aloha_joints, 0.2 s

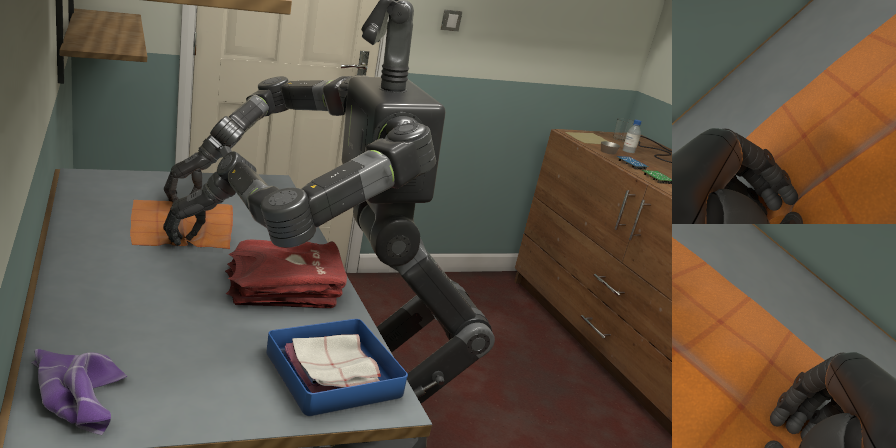R joints 70 57 -86 115 37 -59 68, 482 -204 14, 3 6 -100, 100 9 3, 13, tips 16 36 122, 21 63 124, 4 66 124, -12 65 122, -28 67 110. L joints 71 26 -87 106 31 -77 80, 487 19 14, 2 -5 -100, -100 9 -3, 8, tips 16 -40 121, 21 -61 124, 4 -65 124, -13 -63 122, -27 -65 110. Torso joints 275. Base. Camera 586 1617 784, -26 -88 -40, -96 23 13
[1.238, 0.451, -1.525, 1.848, 0.549, -1.349, 1.402, 0.09, 0.016, -0.040, 0.121, 0.021, -0.061, 0.124, 0.004, -0.065, 0.124, -0.013, -0.063, 0.122, -0.027, -0.065, 0.110, 1.218, 0.988, -1.506, 2.013, 0.647, -1.036, 1.183, 0.14, 0.016, 0.036, 0.122, 0.021, 0.063, 0.124, 0.004, 0.066, 0.124, -0.012, 0.065, 0.122, -0.028, 0.067, 0.110, 0.275, 0.000, 0.000, 0.000]

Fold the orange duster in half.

[1.239, 0.450, -1.523, 1.847, 0.554, -1.351, 1.401, 0.13, 0.016, -0.036, 0.123, 0.021, -0.062, 0.125, 0.004, -0.066, 0.124, -0.013, -0.061, 0.122, -0.027, -0.063, 0.110, 1.220, 0.988, -1.506, 2.012, 0.654, -1.038, 1.180, 0.31, 0.015, 0.025, 0.125, 0.021, 0.069, 0.126, 0.005, 0.071, 0.126, -0.012, 0.069, 0.122, -0.028, 0.071, 0.110, 0.275, 0.000, 0.000, 0.000]
